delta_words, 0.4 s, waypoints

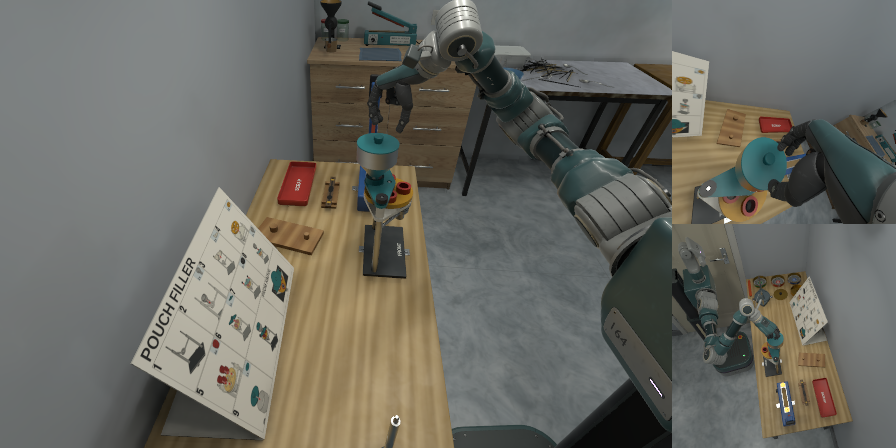R 114 343 737, -3 100 1, -72 -3 69, 43, tips 15 17 124, 24 74 126, 6 76 125, -10 41 63, -21 39 58. Base. Camera 734, 0 65 76, 100 0 0

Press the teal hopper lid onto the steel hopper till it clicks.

R right 33 up 5 near 3 tipright 1 close 3t500502500i500500500m500499500r500500502l500500502 B500500500
